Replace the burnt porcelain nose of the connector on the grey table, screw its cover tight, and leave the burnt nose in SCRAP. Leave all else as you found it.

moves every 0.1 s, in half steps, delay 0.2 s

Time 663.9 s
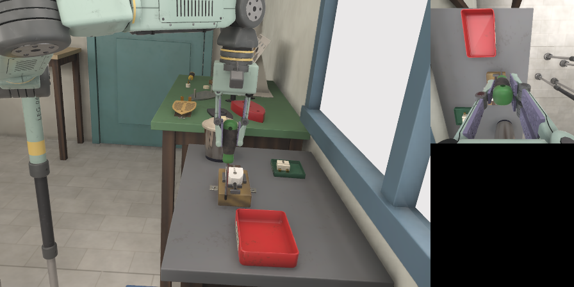C521 R510566427500600498400500502029e438511374

hold
hold
R502500501502500501490
hold
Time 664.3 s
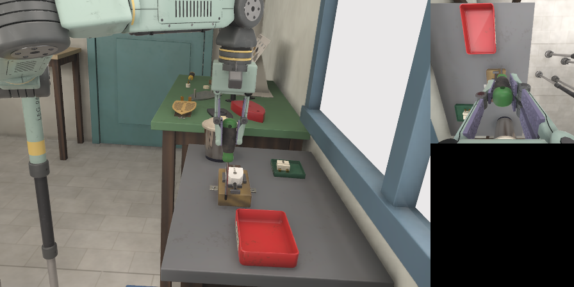C521 R510566427501600499400501502028e438512374

R500500500
R500500500503500499500
hold
hold
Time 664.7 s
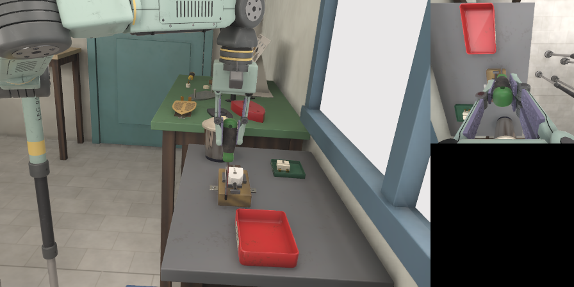C521 R510566427500600500400500502028e438512374

R499490497
R499476497e500498500
R501454498
R504442506500504500500
